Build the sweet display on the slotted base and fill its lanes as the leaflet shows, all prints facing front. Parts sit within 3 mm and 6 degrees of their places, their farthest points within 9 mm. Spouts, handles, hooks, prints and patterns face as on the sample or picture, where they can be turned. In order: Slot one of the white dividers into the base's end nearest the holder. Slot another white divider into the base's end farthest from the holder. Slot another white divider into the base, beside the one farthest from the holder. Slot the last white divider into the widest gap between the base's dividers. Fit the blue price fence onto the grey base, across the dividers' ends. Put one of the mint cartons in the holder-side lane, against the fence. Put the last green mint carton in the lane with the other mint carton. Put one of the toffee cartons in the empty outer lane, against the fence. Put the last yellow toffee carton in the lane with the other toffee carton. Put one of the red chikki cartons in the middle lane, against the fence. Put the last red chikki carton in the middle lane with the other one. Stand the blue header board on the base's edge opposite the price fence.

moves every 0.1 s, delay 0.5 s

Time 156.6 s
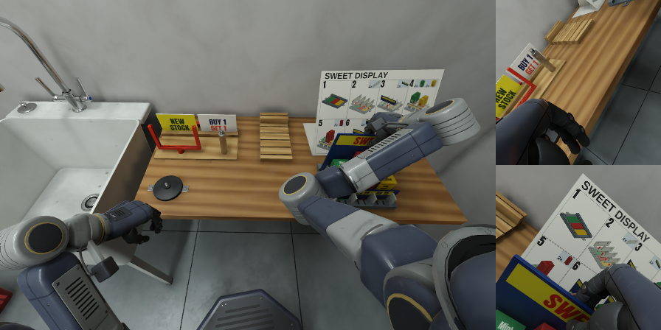C552 R590612358502599513505487599000t514540624i524554625m506554624r490543556l478542551e531606307 L437630297500600500448500415014t515468624i524439626m507440625r490460566l478460559e444635233

R497494499499498497500
hold
hold
hold
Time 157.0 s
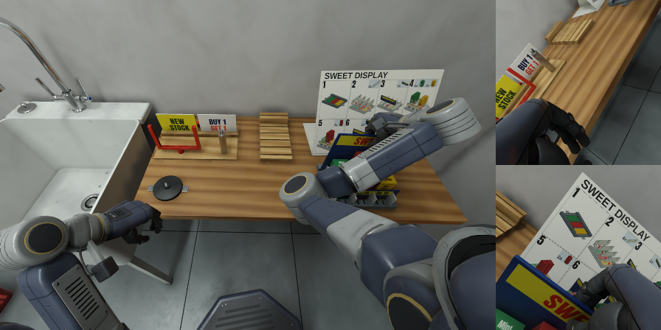C552 R590612358502599512505488599000t515540624i524554625m506554625r490543556l478542551e531606307 L437630297500600500448500415014t515468624i524439626m507440625r490460566l478460559e444635233

hold
R500499499499500501500
hold
R501500499
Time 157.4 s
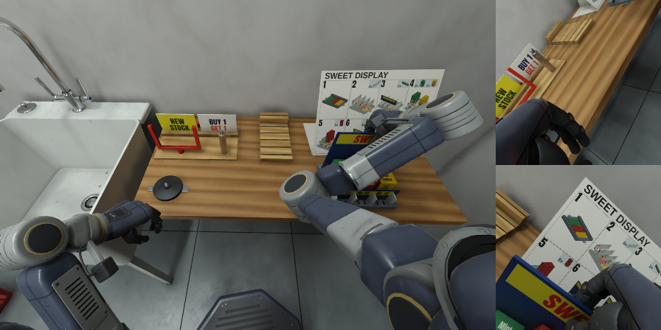C552 R589610358504599511503489599000t515540624i524554626m506554625r490543556l478542551e531605307 L437630297500600500448500415014t515468624i524439626m507440625r490460566l478460559e444635232

R501502498
R500503498
R499503499
R499504499
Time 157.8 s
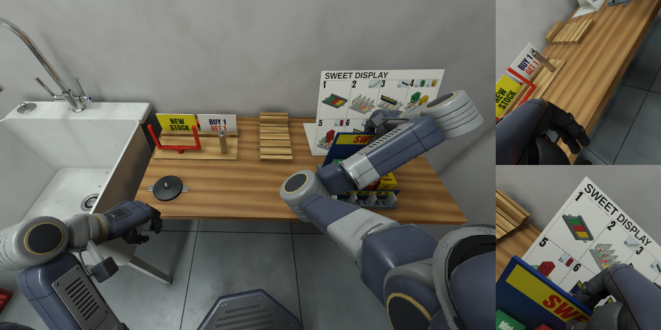C552 R589610358503599510503490599000t515540624i524554626m506554625r490543556l478542551e531605308 L437630297500600500448500415014t515468624i524439626m507440625r490460566l478460559e444635232

R500505499m500495499
R500506499
R500508499
R499508499
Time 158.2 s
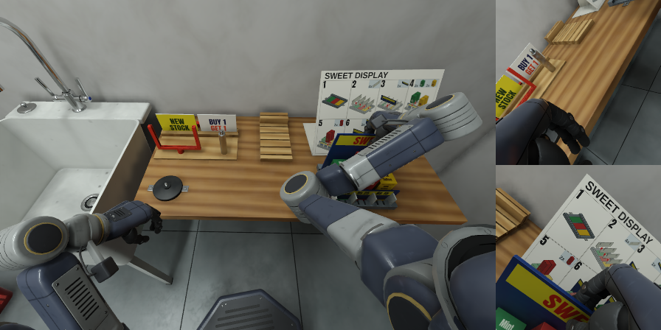C552 R589611357503599510503490599000t515540624i524554626m506554625r490543556l478542551e531605307 L437630297500600500448500415014t515468624i524439626m507440625r490460566l478460559e444635232

R499504499
hold
R500500499
hold
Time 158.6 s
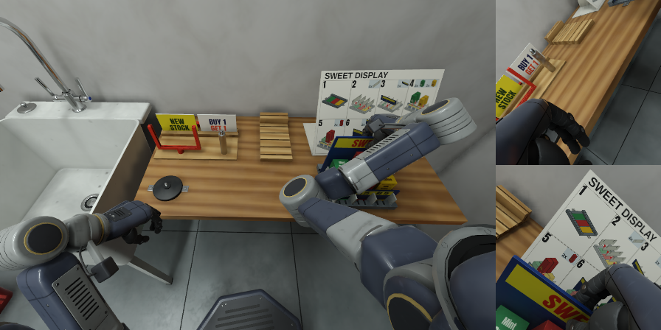C552 R589614358503599510503490599000t515540624i524554626m507554626r490543556l478542551e531607306 L437630297500600500448500415014t515468624i524439626m507440625r490460566l478460559e444635232

Rt501508498i499495498m499496498
Rt500503499i500498499m500499499
R500499499t500499500i500501500m500501500
Rt500498500i500503500m500502500
Rt500497500i500504500m500503500
Rt500496500i500504500m500504500
R500498499t500489500i500511500m500512500r500500503l500498504
R500490499t500481500i500518500m500519500r500499504l500499503
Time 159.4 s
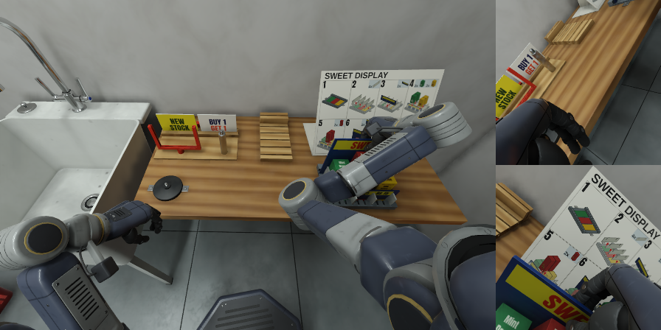C552 R589616358503599510503490599000t515539624i524554625m506554625r490543556l478542551e531608305 L437630297500600500448500415014t515468624i524439626m507440625r490460566l478460559e444635232

R500480498t500481500i499519500m500519500r500498507l501498506
R502469496500499500500r500499504e506481517
R507463492500497500500r500501504l500500503e512475521
R519470481499493500500i500501500r500500502l500500502
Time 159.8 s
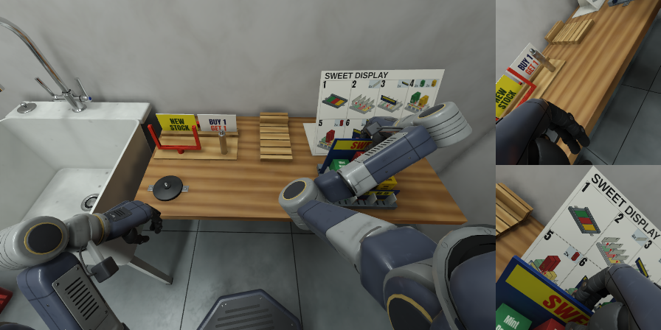C552 R589616358503599510503490599007t515536624i524558625m507558626r490543556l478542551e531608305 L437630297500600500448500415014t515468624i524439626m507440625r490460566l478460559e444635232

R531481470499490500500r500500502l500500502e535478518
R535490467500490500500e520454525
R532496469500490500500r500499501e508431528
R529499469500488500500r500499501e519427521
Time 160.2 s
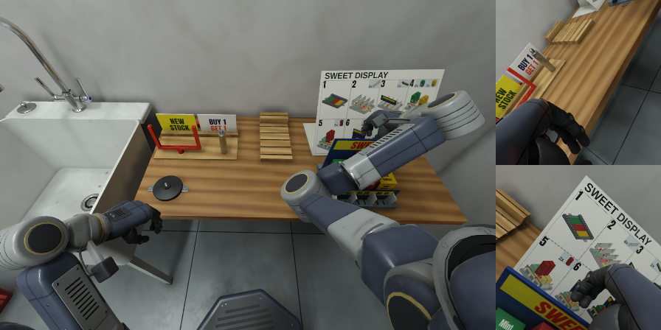C552 R590608357503599510502490599047t514516624i524578626m507578626r490541562l479539557e532603309 L437630297500600500448500415014t515468624i524439626m507440625r490460566l478460559e444635232

R533499466500487500500e533431512
R536499464500487500500e545438501
R535498465499488499500e547450493
R530499470499490499500e539465490
